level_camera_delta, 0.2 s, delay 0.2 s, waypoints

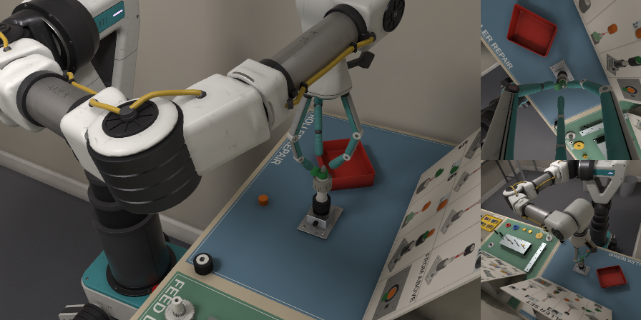R 105 545 674, -1 100 0, 0 0 -100, 32, tips 0 -23 199, 19 11 199, -19 11 200. Camera 1476, -4 62 78, 100 7 0

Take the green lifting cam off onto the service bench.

R504526498500500498501t500500500i500500500m500500500
